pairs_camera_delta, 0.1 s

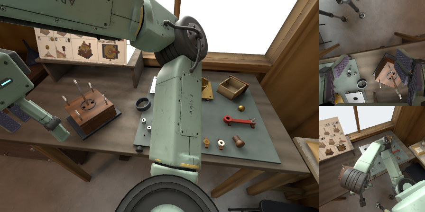R -230 42 269, -1 66 75, -95 -23 19, 95. Base. Camera 486, 0 -66 -75

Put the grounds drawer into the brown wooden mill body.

position x=+47 y=-16 z=+29 rotation rx=+0.0 ry=+6.6 rz=+7.0 grip=-35 | base forward=+0 left=+0 turn_left=+0.0
